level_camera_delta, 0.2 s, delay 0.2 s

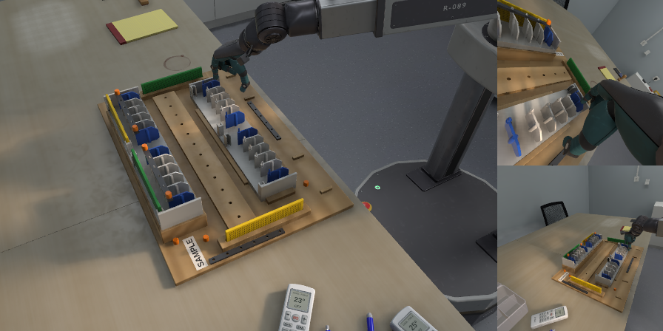R -60 677 945, -2 100 4, -82 -4 57, 45, tips 15 4 121, 15 90 121, 6 36 87, -9 32 78, -18 32 71. Base. Camera 774, -1 73 69, 100 1 0

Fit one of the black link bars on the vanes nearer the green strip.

R536500477498454498477t501517484i501484484m500500500r500500499l500500500 B500500500
